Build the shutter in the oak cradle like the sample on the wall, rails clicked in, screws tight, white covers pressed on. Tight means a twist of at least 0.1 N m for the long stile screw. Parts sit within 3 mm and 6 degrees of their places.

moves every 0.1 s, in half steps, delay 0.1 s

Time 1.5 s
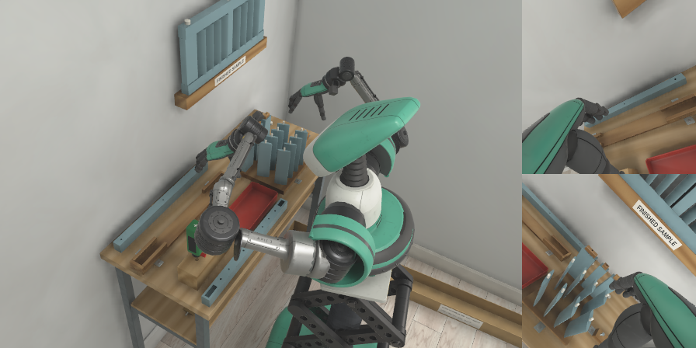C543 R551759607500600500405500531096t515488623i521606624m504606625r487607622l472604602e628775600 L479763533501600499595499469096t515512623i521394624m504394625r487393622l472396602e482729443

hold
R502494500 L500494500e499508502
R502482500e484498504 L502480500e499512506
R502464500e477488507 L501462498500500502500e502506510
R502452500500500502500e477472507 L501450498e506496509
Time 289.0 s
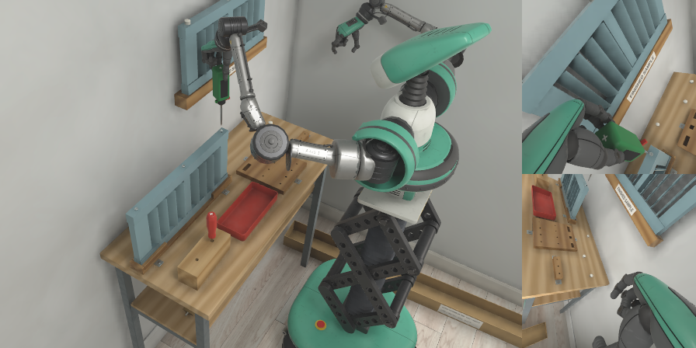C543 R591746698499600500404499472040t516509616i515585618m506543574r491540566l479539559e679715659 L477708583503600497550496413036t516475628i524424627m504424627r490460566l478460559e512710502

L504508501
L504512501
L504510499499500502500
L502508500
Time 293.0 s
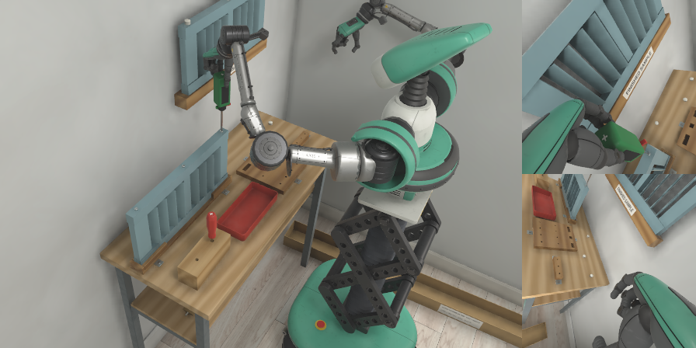C543 R591746697499600500404499472040t516509616i515585618m506543574r491540566l479539559e679715659 L478714583502600497550496413036t516475628i524424627m504425627r490460566l478460559e512714500

L498510500
hold
hold
L498512499
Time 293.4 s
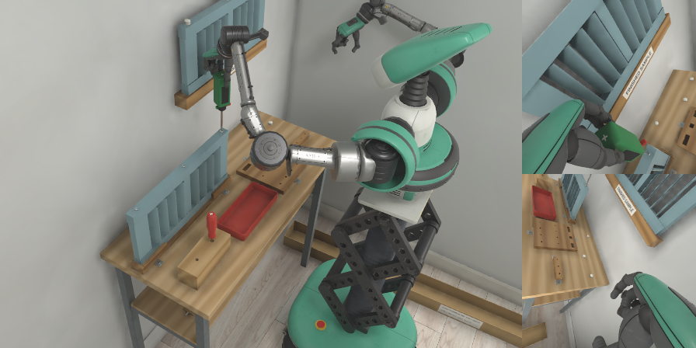C543 R591746697499600500404499472040t516509616i515585618m506543574r491540566l479539559e679715659 L478714583502600497550496413036t516475628i524424627m504425627r490460566l478460559e512714500

hold
hold
hold
hold
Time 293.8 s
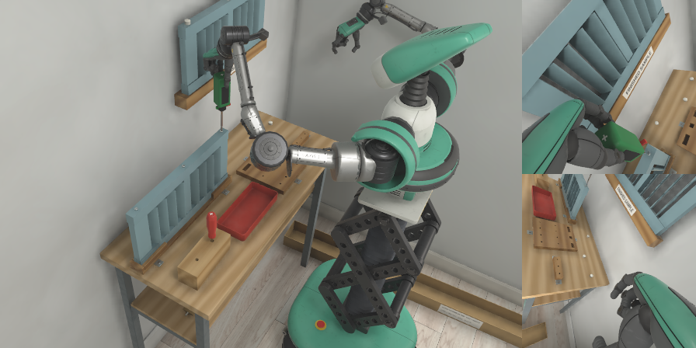C543 R591746697499600500404499472040t516509616i515585618m506543574r491540566l479539559e679715659 L478714583502600497550497413036t516475628i524424627m504425627r490460566l478460559e512714500

hold
L498510500
hold
hold
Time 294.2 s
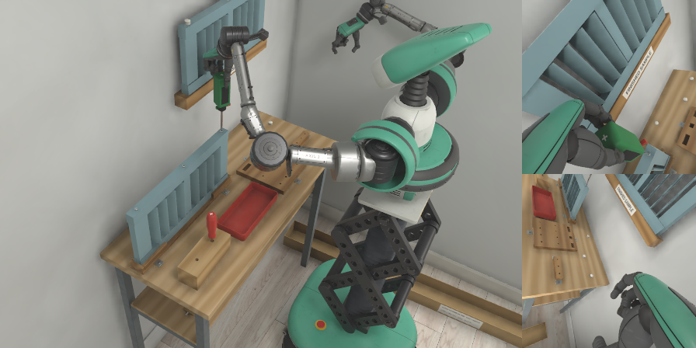C543 R591746697499600500404499472040t516509616i515585618m506543574r491540566l479539559e679715659 L478714583502600497550497413036t516475628i524424627m504425627r490460566l478460559e512714500

hold
hold
hold
hold
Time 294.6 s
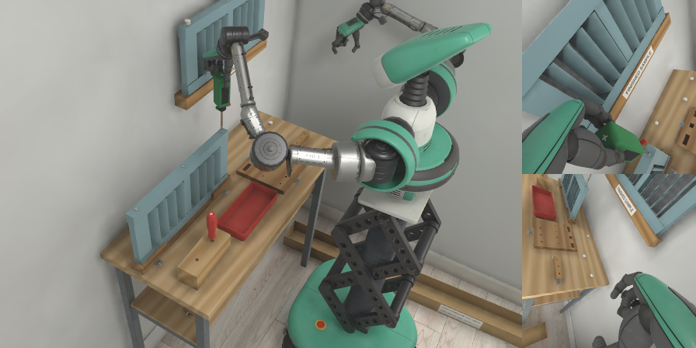C543 R591746697499600500404499472040t516509616i515585618m506543574r491540566l479539559e679715659 L478714583502600497550496413036t516475628i524424627m504425627r490460566l478460559e512714500

hold
hold
hold
hold
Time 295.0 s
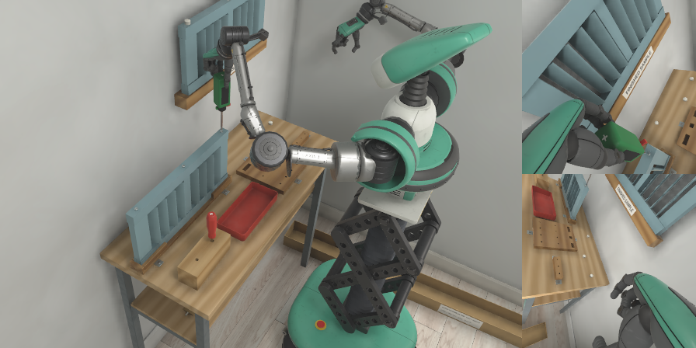C543 R591746697499600500404499472040t516509616i515585618m506543574r491540566l479539559e679715659 L478714583502600497550496413036t516475628i524424627m504425627r490460566l478460559e512714500

hold
hold
hold
hold
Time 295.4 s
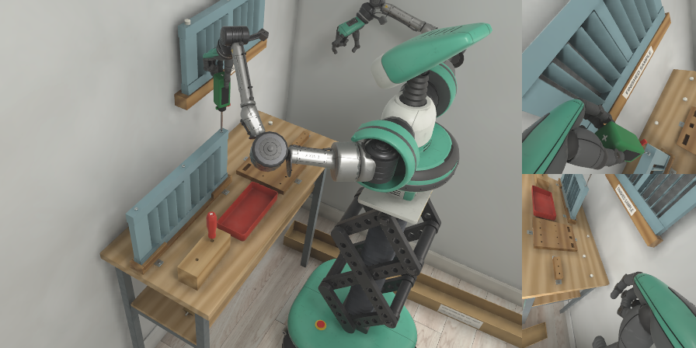C543 R591746697499600500404499472040t516509616i515585618m506543574r491540566l479539559e679715659 L478714583502600497550496413036t517475628i524424627m504425627r490460566l478460559e512714500

hold
hold
hold
hold
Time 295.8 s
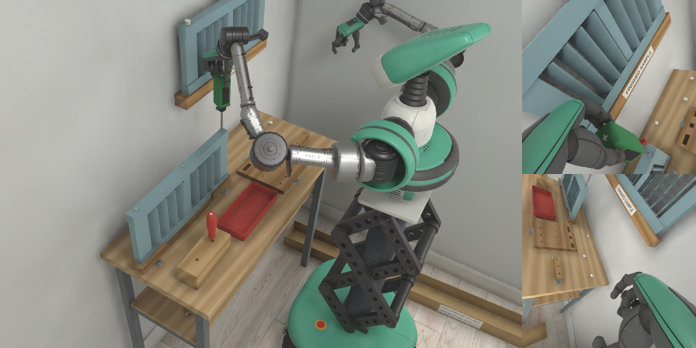C543 R591746697499600500404499472040t516509616i515585618m506543574r491540566l479539559e679715659 L477714583502600497550496414036t518475628i524423627m504425627r490460566l478460559e512714500

hold
hold
Lt493469492
Lt490470492i500517497m501510497
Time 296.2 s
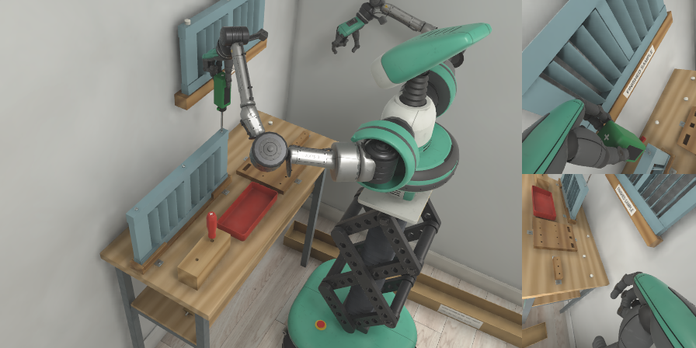C543 R591746697499600500404499472040t516509616i515585618m506543574r491540566l479539559e679715659 L477714583502600497551496414035t525475628i523423627m503428626r490460566l478460559e512714499

Lt488471492i501517497m501509497
Lt486472492
Lt485472493
Lt484473493
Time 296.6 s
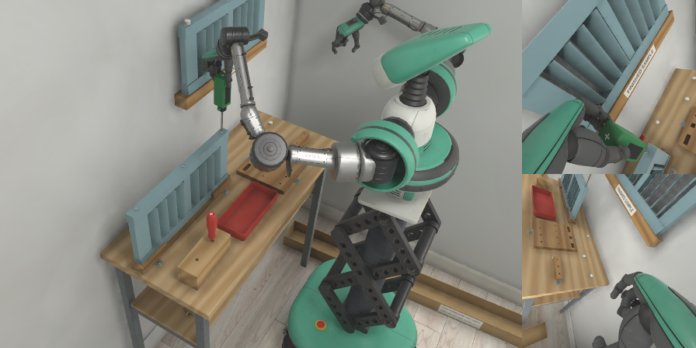C543 R591746697499600500404499472040t516509616i515585618m506543574r491540566l479539559e679715659 L477715583502600497552496415034t527474627i522422627m503429626r490460566l478460559e512714499

hold
hold
L502502501
L502500501
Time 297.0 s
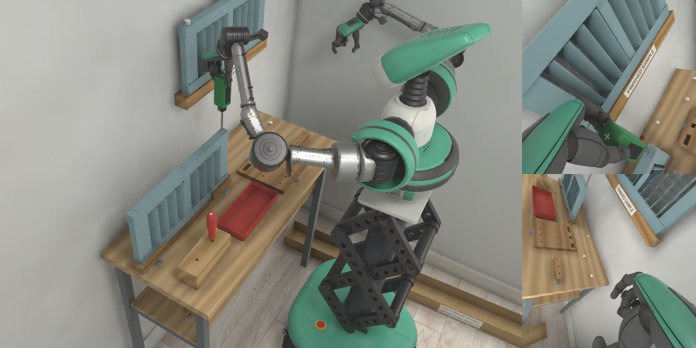C543 R591746697499600500404499472040t516509616i515585618m506543574r491540566l479539559e679715659 L477715583502600497552496415034t528475627i522422627m503429626r490460566l478460559e512714499

L500498502
hold
hold
hold
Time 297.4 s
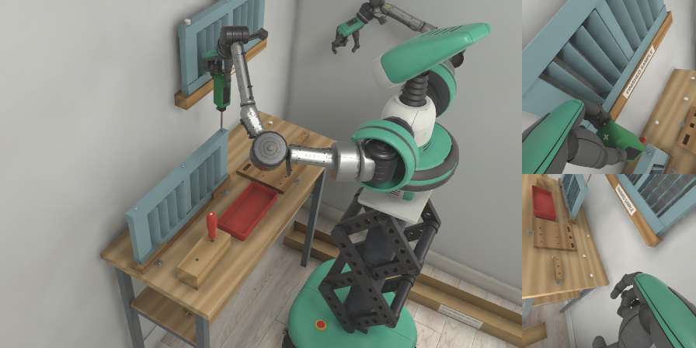C543 R591746698499600500404499472040t516509616i515585618m506543574r491540566l479539559e679715659 L477714583502600496551496414036t520475628i524422627m503426626r490460566l478460559e512714500

hold
L500498500500494500500
L500498500500486500500
L502498500500484500500
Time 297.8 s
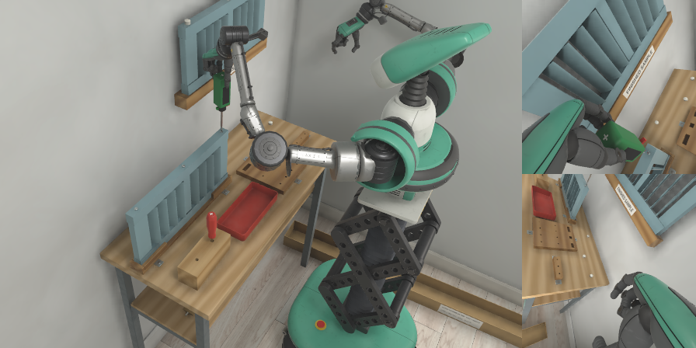C543 R591746698499600500404499472040t516509616i515585618m506543574r491540566l479539559e679715659 L477714583502600496552496415036t519475628i524423627m503426627r490460566l478460559e512714500

L500496500500484500500
L500494498500486500500t496472493
L500490500500490502500i499516497
L502486500500494502500t499472493i499516497
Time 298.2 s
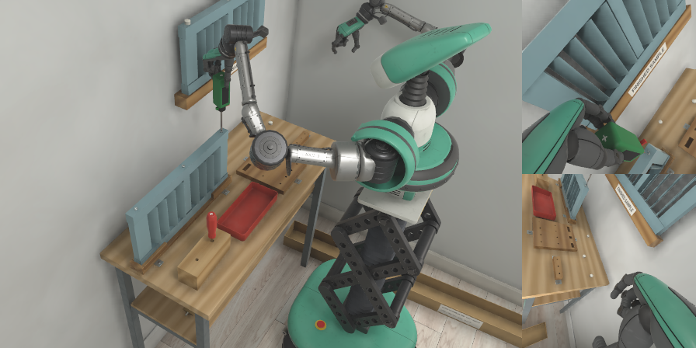C543 R591746698499600500404499472040t516509616i515585618m506543574r491540566l479539559e679715659 L477714583503600496562495422036t515475628i525424627m504424627r490460566l478460559e512713500

L502482500500496500500t500471493m500514496
Lt501471493i499516497
L504488499
hold
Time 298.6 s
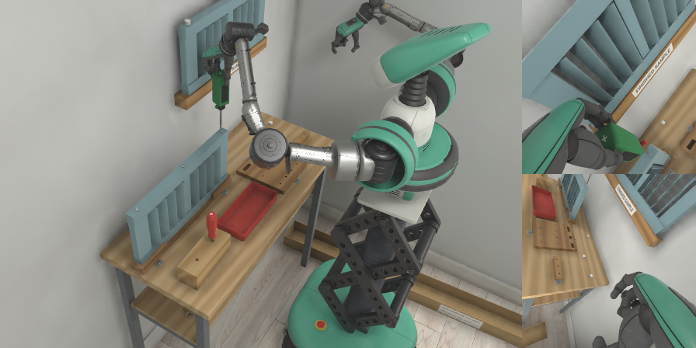C543 R590746698499600500404499472040t516509616i515585618m506543574r491540566l479539559e679715659 L477712583503600497565496424036t514476628i525425627m504424627r490460566l478460559e512712501

hold
hold
hold
L501480494500504500500
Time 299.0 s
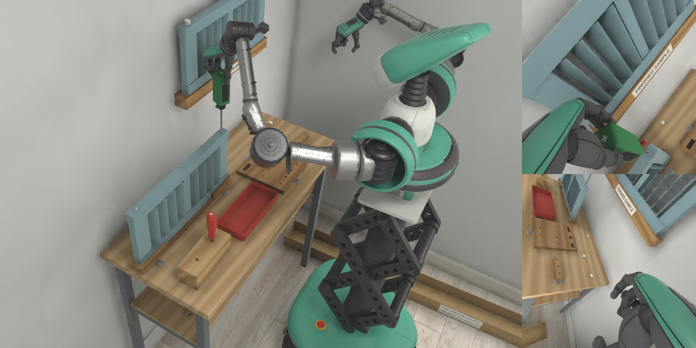C543 R590746698499600500404499472040t516509616i515585618m506543574r491540566l479539559e679715659 L477712583503600497565496424036t514476628i526425627m504424627r490460566l478460559e512712501

L499464486500508500500
L495460460500516502500
L491470434500522502500e502492456
L484486407500526500500
